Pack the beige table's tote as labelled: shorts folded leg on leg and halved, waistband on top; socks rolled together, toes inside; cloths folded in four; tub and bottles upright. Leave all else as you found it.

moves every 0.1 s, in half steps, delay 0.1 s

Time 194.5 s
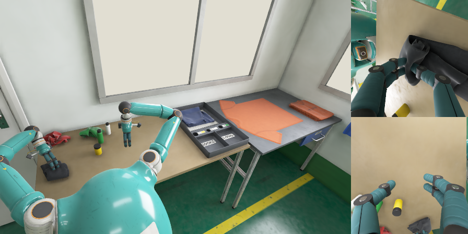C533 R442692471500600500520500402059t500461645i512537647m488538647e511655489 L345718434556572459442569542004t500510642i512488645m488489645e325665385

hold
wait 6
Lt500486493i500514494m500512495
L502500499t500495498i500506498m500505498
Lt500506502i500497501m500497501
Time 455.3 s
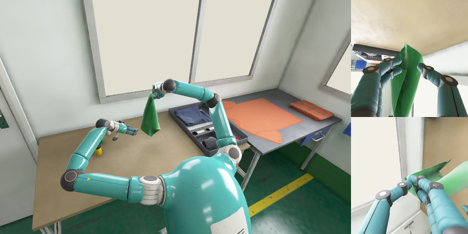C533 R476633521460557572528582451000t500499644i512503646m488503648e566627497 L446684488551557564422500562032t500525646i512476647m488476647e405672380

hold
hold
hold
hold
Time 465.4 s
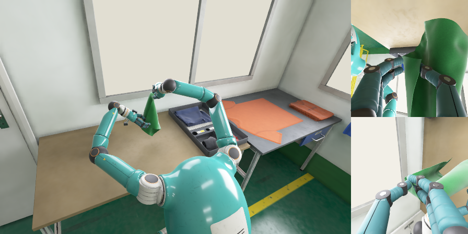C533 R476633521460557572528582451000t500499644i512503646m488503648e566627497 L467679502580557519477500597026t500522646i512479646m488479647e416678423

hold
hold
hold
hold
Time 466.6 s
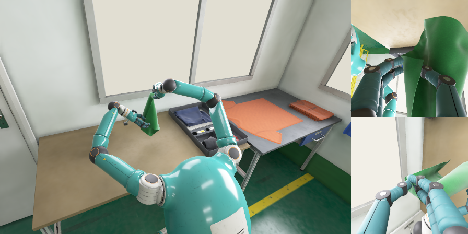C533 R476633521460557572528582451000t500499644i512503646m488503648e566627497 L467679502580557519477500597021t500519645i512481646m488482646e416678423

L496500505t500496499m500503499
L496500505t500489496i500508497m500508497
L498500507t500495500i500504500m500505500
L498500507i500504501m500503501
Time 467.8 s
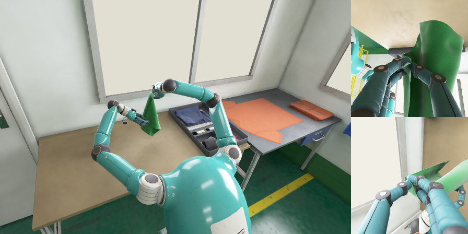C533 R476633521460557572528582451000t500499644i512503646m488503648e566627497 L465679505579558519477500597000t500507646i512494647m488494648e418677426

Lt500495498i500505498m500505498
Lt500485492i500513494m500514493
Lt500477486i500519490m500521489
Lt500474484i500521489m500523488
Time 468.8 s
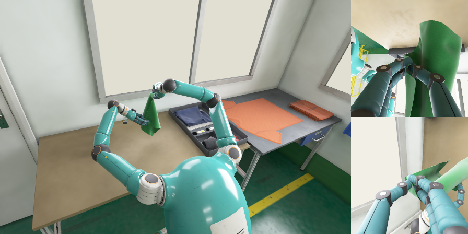C533 R476633521460557572528582451000t500499644i512503646m488503648e566627497 L465679504579558520476499597000t500504645i512497647m488497647e418677425

R518510497 L489486485509490513500
R521512495497500500500 L490484483511488515500
R524514495 L490482480512488516500
R524514495499500498500 L489484481512486516500t500477486
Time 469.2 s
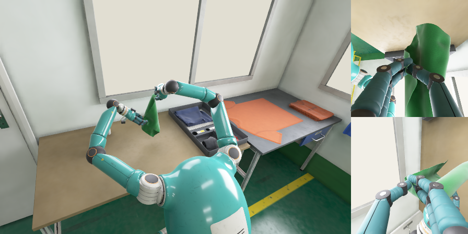C533 R480636520460558571528581449000t500499644i512503646m488503648e570628499 L463676501570564531469489594000t500503645i512498646m488496648e413674417

R525514494498500497500 L489482481512486516500
R524514492 L490484480512488516500
R524514495 L493484480512488516500
R522514493497500500500 L493484480512486516500
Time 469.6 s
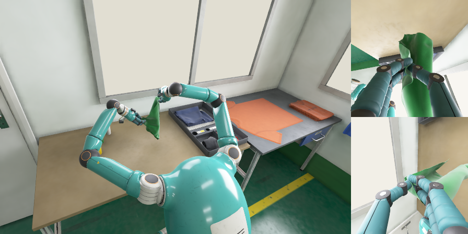C533 R486639518460559570529581449000t500499644i512503646m488503648e575629501 L460672497558569544461476589000t500503645i512498646m488496648e410670409

R521514492496500498500 L496484481512486516500
R520514490 L499484481512488516500
R521514492498502497500 L497484482512488516500
R523516491 L497486482512488516500
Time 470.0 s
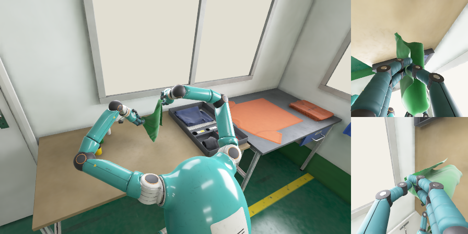C533 R491642516461561569530579447000t500499644i512503646m488503648e579630502 L459669493544571556456462582000t500502645i512497647m488496648e408666401

R522516489497500500500 L500486483509488519500m500521488
R522514489497500500500 L504486485504488519500
R520514490 L504486485504486519500
R519516489498500497500 L504488485503488520500
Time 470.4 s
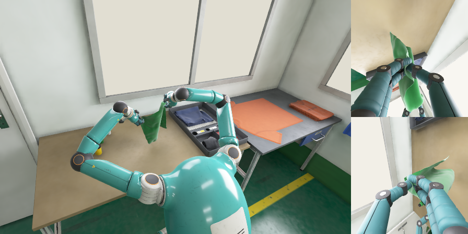C533 R495645514461562568530578446000t500499644i512503646m488503648e582631503 L459666490527572563455452575000t500501644i512497647m488496648e408662398

R519516489 L504488482501488522500
R521516487497500500500 L505490484501488522500
R521516487497500500500 L507490485503488520500
R521514487496500498500 L505490484503488520500
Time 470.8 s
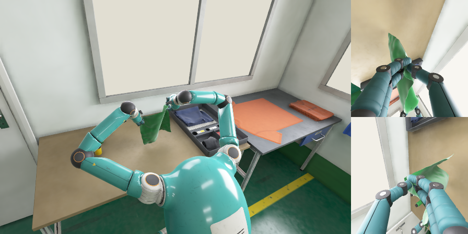C533 R500649511462564567531577445000t500499644i512503646m488503648e586632504 L459663486509574566456443570000t500500643i512496648m488496648e410657399

R518514487 L507488482501488522500
R518516487 L507488482501488522500
R519516486499500498500 L508488484501488522500e514470512
R518516484498500497500e513496498 L510490483500488520500
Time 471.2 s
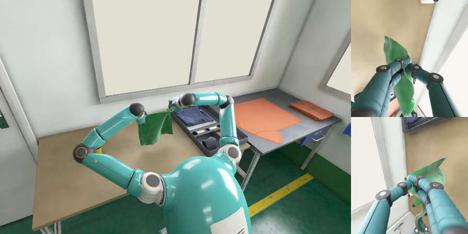C533 R504652508462565566532576443000t500499644i512503646m488503648e589633505 L460661482491573567460435565000t500500643i512496648m488496648e412651402

R518514484 L510490480500486520500
R517514485497500500500 L510490483503486520500
R517516485496500498500 L511492485501488522500
R517516485 L511492485500488520500e520472520
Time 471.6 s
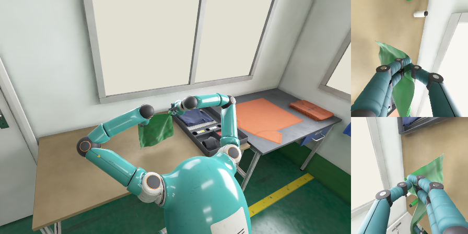C533 R508656504463567565533575442000t500499644i512503646m488503648e591633504 L462659478473570566464429560000t500500643i512496648m488496648e416645406

R512512489 L508492487502492516500e518470507
R507506492 L506496491500494510500e512476499
R502502496
hold
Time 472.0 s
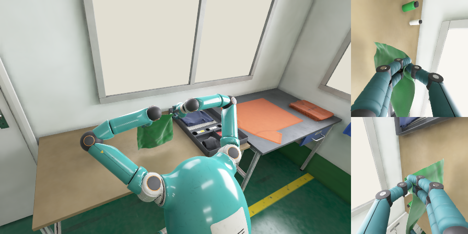C533 R509658502463567565533574442000t500499644i512503646m488503648e592633505 L463658476464567565467426558000t500500643i512496648m488496648e419640407

hold
hold
hold
hold
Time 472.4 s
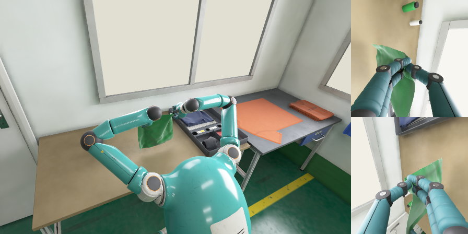C533 R509657502463567565533574442000t500499644i512503646m488503648e592633504 L463658476464567565467426558000t500500643i512496648m488496648e419640407

hold
hold
hold
hold
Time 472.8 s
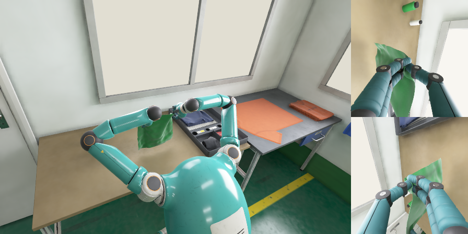C533 R509657502463567565533574442000t500499644i512503646m488503648e592633504 L463658476464567565467426558000t500500643i512496648m488496648e419640407

hold
hold
hold
hold
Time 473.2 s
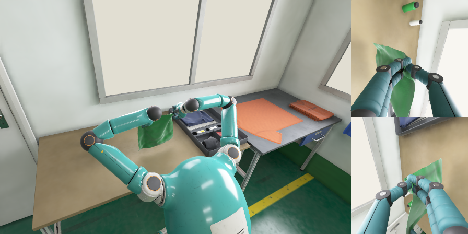C533 R509657502463567565533574442000t500499644i512503646m488503648e592633504 L463658476464567565467426558000t500500643i512496648m488496648e419640407

hold
hold
hold
hold
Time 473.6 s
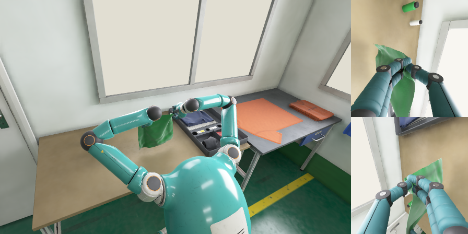C533 R509657502463567565533574442000t500499644i512503646m488503648e592633504 L463658476464567565467426558000t500500643i512496648m488496648e419640407

hold
hold
hold
hold
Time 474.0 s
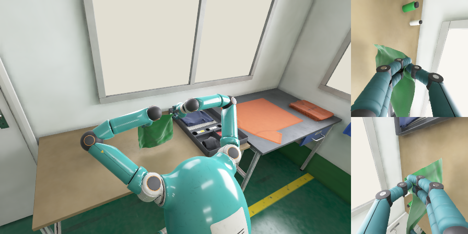C533 R509657502463567565533574442000t500499644i512503646m488503648e592633504 L463658476464567565467426558000t500500643i512496648m488496648e419640407

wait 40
R503510500 L499508498
R504520502 L497520500
R504530505 L496532501
R503538508498502501500 L494538502
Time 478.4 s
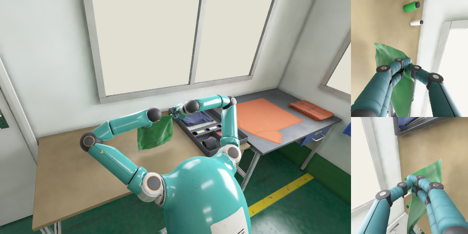C533 R510663503463567565533574442000t500499644i512503646m488503648e593635506 L462663476464567565467426558000t500500643i512496648m488496648e418642407

R500542510 L492540506
R495538514499500498500 L491538511
R490530520 L485530521497500500500
R483522527497500500500 L481522529
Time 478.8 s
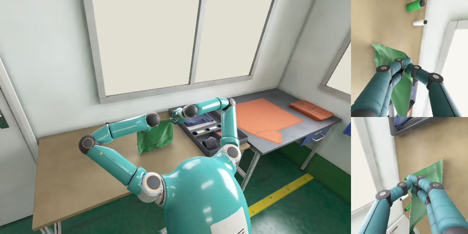C533 R509670506464568564533574441000t500499644i512503646m488503648e593639508 L460670479464567564467426559000t500500643i512496648m488496648e416646408

R480518534496500498500e496510505 L480518534
R479516535 L482516536499500498500
R480514534 L479512535
R480514534497500500500 L479512535497500500500e499506506
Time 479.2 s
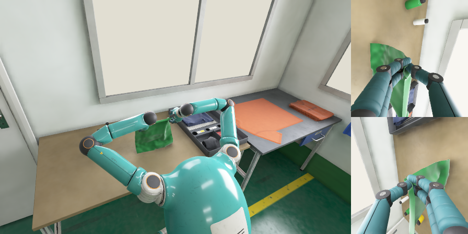C533 R505673514465569563534572440000t500499644i512503646m488503648e592642510 L456673487465569564466427560000t500500643i512496648m488496648e416650410

R479512535 L479514535
R480512537 L480512534
R479512535499500498500 L479512535499500498500
R479512535 L479510535
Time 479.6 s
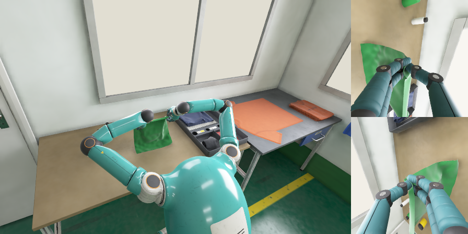C533 R500676522465571562534571438000t500499644i512503646m488503648e590645511 L451676495465570562466429561000t500500643i512496648m488496648e416652412

R479510535497500500500 L479510535
R480510534 L479510535497500500500
R482512536 L480512534
R479514535499500498500 L480514534
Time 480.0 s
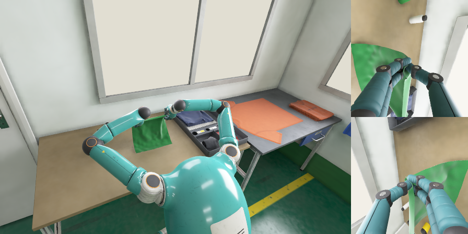C533 R495679531466572561535570437000t500499644i512503646m488503648e587648512 L446679504465571561465430562000t500500643i512496648m488496648e416654415

R479518533 L480520534499500498500
R482522530497500500500 L482524530496500498500
R486528528497500500500e492510503 L484528526
R486532525496500498500 L485530523499500498500e499512506
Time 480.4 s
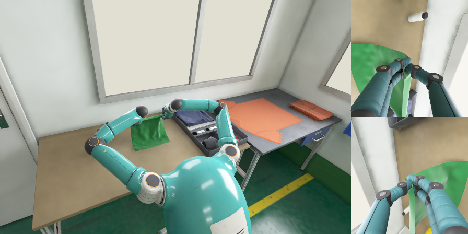C533 R492684537467573559535568436000t500499644i512503646m488503648e584650513 L443684509466573559464432564000t500500643i512496648m488496648e417657418

R487532522496500498500 L487532522498500497500e499512506
R489536518 L490534520496500498500e501510509
R490538517497500500500 L490538517
R492538516496500498500 L492538516497500500500
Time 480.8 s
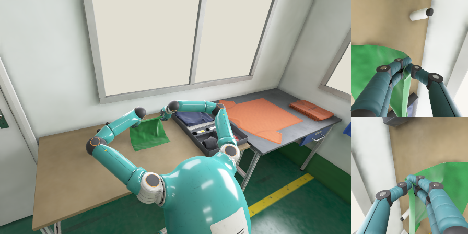C533 R489693542468576557536566434000t500499644i512503646m488503648e582654514 L440692514467575558463434565000t500500643i512496648m488496648e417660420

R492538513 L492540513
R493538510497500500500 L493540510497500500500
R496530508 L496530508
R498518504 L498518504499500498500
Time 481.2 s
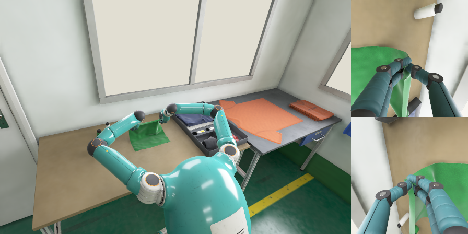C533 R488700544468577556537564433000t500499644i512503646m488503648e581658515 L439700517468576556463435566000t500500643i512496648m488496648e417664421

R500508500
R500502500
L500500500
R500500500499500498500
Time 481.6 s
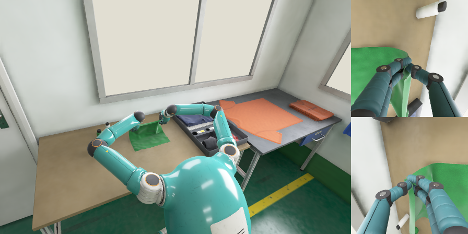C533 R488701544468577556537564433000t500499644i512503646m488503648e581658516 L439700517468576556462435566000t500500643i512496648m488496648e417664421

hold
hold
hold
hold
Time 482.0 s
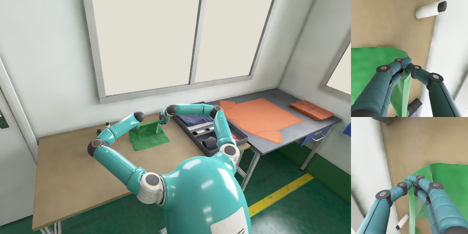C533 R488701544469577556537564433000t500499644i512503646m488503648e580658516 L439700517468576556462435566000t500500643i512496648m488496648e417664421

R504500495 L504500495
R508502487 L508502487
R511504482 L510504480
R515506477 L514506475
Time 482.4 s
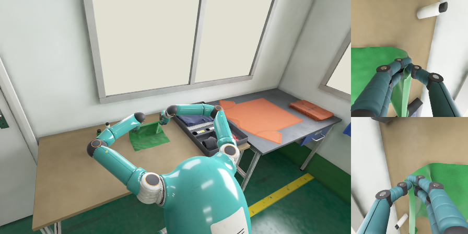C533 R489701541469577556537564433000t500499644i512503646m488503648e582658516 L440701514468576556463435566000t500500643i512496648m488496648e416664420

R516508474502498499500 L514508472
R516510474 L514510472
R514512475500500500500 L514512472499502498500
R514512475 L516512474
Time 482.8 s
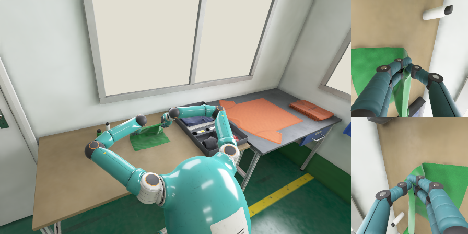C533 R492703535468576556538565434000t500499644i512503646m488503648e584659516 L444703508469576557463435567000t500500643i512496648m488496648e415665417

R515514477 L514514475497500500500
R515516477 L514516475
R513520478 L512520476
R513520481 L512520479e496498491
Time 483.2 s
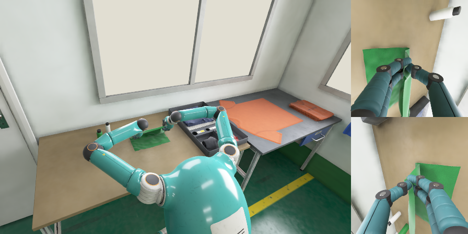C533 R495707530468576556538565434000t500499644i512503646m488503648e586660516 L447706502469577556463436567000t500500643i512496648m488496648e413666415

R511522482e506502501 L512522479
R511522482e503502500 L512522479
R511522482e500504500 L512522479
R511524482 L510524480
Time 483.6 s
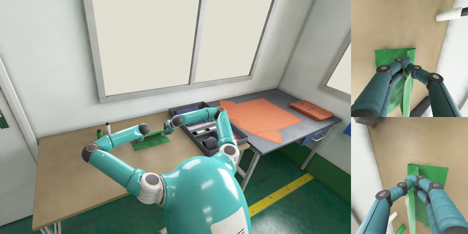C533 R498712526468576556538565434000t500499644i512503646m488503648e587661516 L449711497469577556463436567000t500500643i512496648m488496648e413667414

R510524483 L510524480
R510526483 L510526480
R510526483 L510526483
R510526483 L510526483
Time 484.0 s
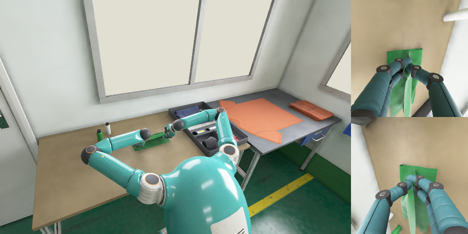C533 R500717522468576556538565434000t500499644i512503646m488503648e587663517 L451717493469577556463436567000t500500643i512496648m488496648e412669413

R509526486 L510526483
R509524486 L509526486
R507518490 L507520490
R504512495 L505512494
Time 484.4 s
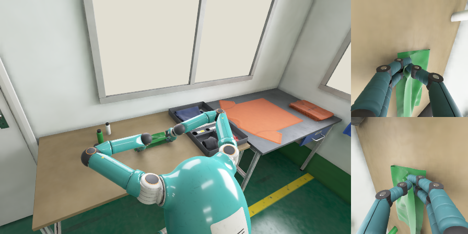C533 R502722519468576556538565434000t500499644i512503646m488503648e587666517 L453722490468577556463436567000t500500643i512496648m488496648e412672413

R502506499 L502506496
hold
R500500500
hold
Ri500483491 Lt500481488
R500498500t500514492i500488494m500485491 L498498501t500488493i500514492m500515492
R500496503t500503498i500496498m500495496 L498496501t500499499i500505496m500506496
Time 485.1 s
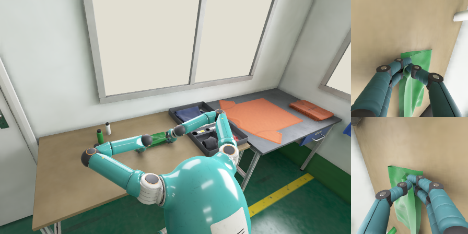C533 R502723519468576556538564433000t500499644i512503646m488503648e587666518 L453723490469577556463436567000t500500643i512496648m488496648e411672413

R500496503t500488501i500509500m500509498 L498496501t500513502i500491499m500492499
R500496503t500493501i500503500m500504498 L497496502t500508502i500497499m500498498
R501496502t500483502i500511500m500512498 L498496501t500518503i500489499m500489499
R501496502t500493501i500505500m500505500 L498496501t500509502i500495500m500495500
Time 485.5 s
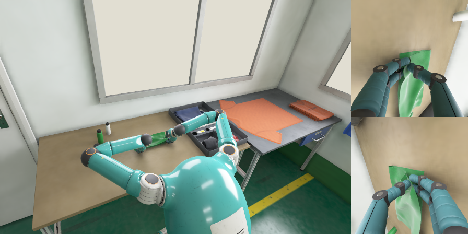C533 R502722519468576556538564434000t500491645i512508646m488508646e588666517 L453722490469577556463436567000t500508645i512491646m488492646e411672413

R500496503t500489500i500510500m500510500 L498496501t500511500i500490500m500489500
R501496502t500497500i500504501m500504501 L499496498t500503500i500496500m500496500
R508498497t500495500i500506500m500506500 L499496491t500505500i500494500m500494500
R516498491t500496500i500505500m500505500 L500498483i500496500m500496500
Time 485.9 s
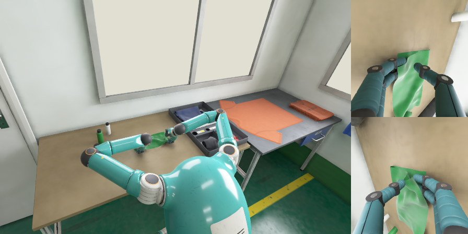C533 R503721520468576556538564433019t500481645i512517647m488517646e588665517 L452721489469577556463436567018t500519645i512483646m488483646e411671412

R519498489m500504500 L499500478t500503500i500496500m500496500
R520498490m500503500 L499498478t500503500i500497500m500497500
R520494490 L499492478t500502500
R522488489t500499500i500501500 L499488476m500498500
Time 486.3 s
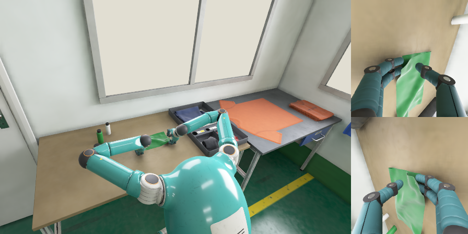C533 R507720517468576556538564433026t500478645i512521646m488521646e592664517 L452720485469577556463436567026t500522646i512479646m488479646e410671409

R523486488m500501500 L500486473m500499500
R521486487t500499500i500501500m500501500 L499486476t500501500i500499500m500499500
R512486493496506501500t500499500i500501500 L498488484499500498500
R503484500491510501500t500498500i500502500m500502500 L494488492496498495500t500502500i500498500m500498500
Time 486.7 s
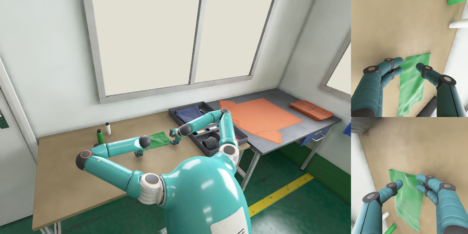C533 R511718515468577556537564433028t500477645i512522646m488522646e595662516 L452718480469577556463436567028t500523646i512478646m488478647e409669405

R495480504486516501500 L491486494492498493500
R495476504481520501500t500497500i500503500m500503500 L488482494490498493500t500502500i500498500m500498500e498480484
R494472502480522503500t500498500 L487480492490496493500e498480484
R494472502478522504500t500497500i500503500m500503500 L487480492490496493500t500502500i500498500m500498500e501484487
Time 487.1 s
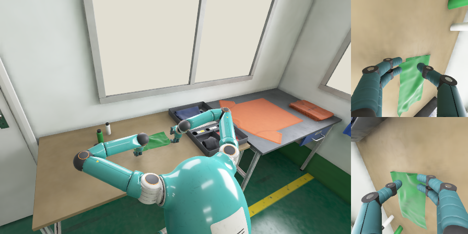C533 R510712515475583549525555420033t500474645i512524646m488524646e594659516 L450714478472582550458443570032t500525646i512476646m488476647e408665401

R492476503478522504500 L488480494490498493500e501484487
R492476506480522503500t500498500i500502500m500502500 L489478495490498493500t500502500i500498500m500498500
R492478506480522503500 L489482495489498491500
R494480505480522503500t500498500i500502500m500502500 L489482495490496493500t500502500i500498500m500498500
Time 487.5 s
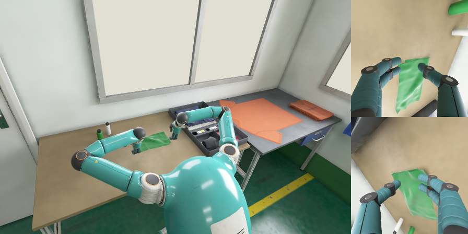C533 R509707516480590539509541409038t500472645i512527647m488527646e592658516 L447709476476588542453452574036t500527646i512474647m488474647e408662399

R491480504482524503500e488486497 L489482495490496493500
R491482504484526502500 L492482496490498493500t500502500i500498500m500498500
R490484503487528499500 L492482496490498493500
R490486503489528498500i500501500m500501500 L493484498490496493500
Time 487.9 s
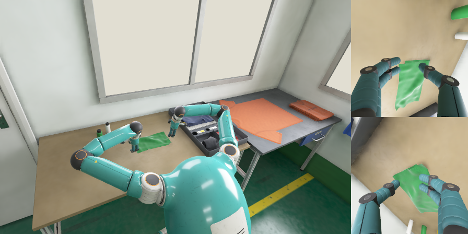C533 R507703517485594530489529405040t500471645i512528647m488528647e588655515 L445705475481592534449461577040t500529646i512472647m488472647e409660398

R488486504490528500500 L493484500490496493500
R487484502488528501500t500499500 L493482500490498493500i500499500
R485484503488528501500 L493482500490496493500
R484486502489528498500i500501500m500501500 L493484500490496493500
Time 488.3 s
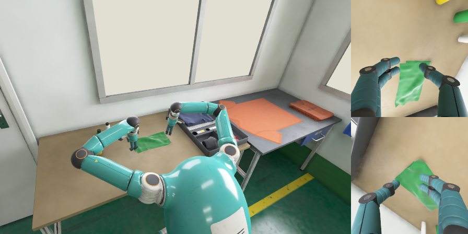C533 R505700517490596525471522407041t500470645i512529647m488529647e583654515 L444702475485595527446469578040t500529646i512472647m488472647e409659400

R484488502489528498500 L492486503488496494500
R482488503490528500500t500499500 L492486503488496494500t500501500m500499500
R482488503490528500500 L492486503490496493500
R481488501487528499500i500501500m500501500 L492484503490498493500
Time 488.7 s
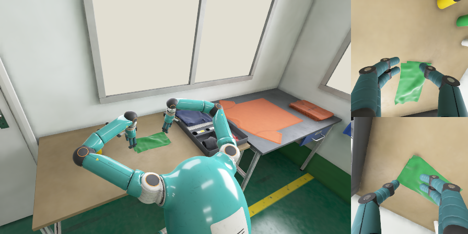C533 R501697517496598517449513415043t500469645i512529647m488529647e576653514 L442698475490598518441480578041t500530646i512471647m488471647e410658403

R481490501487528499500 L491486504490498493500
R480490503490530500500t500499500e474492492 L492486506490496493500i500499500m500499500
R478492501490528500500e476490491 L493486508488496494500
R478492501490528500500 L492486506488496494500
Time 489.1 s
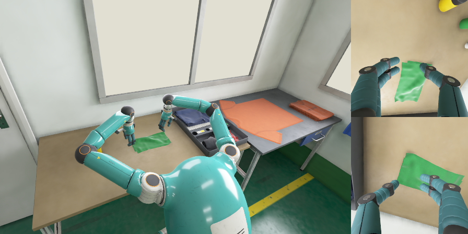C533 R497695518499599510434507426044t500469645i512530647m488530647e570652512 L441696476494599510439489578042t500530646i512471647m488471647e412657407

R480492503488528501500 L493488508490496493500
R478494501489526498500i500501500m500501500 L493488508491496494500t500501500
R483498500492520499500 L495492506492498496500
R488500501496512501500 L498496504495500496500
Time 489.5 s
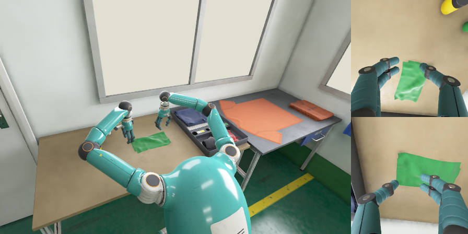C533 R492694518501600502420501440045t500468645i512530647m488530647e564652511 L440693478499600502437498577043t500531646i512471647m488471647e414657411

R496500501498506501500 L500496503
hold
L500500500
hold
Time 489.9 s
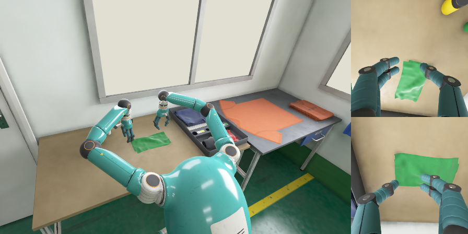C533 R491694518500600500417500444045t500468645i512531647m488531647e564652510 L439692478500600501437500577043t500531646i512471647m488471647e414657411

R500502500
R489508495500502500500
R477518492500504500500
R465532489500504500500
R456544487500506500500
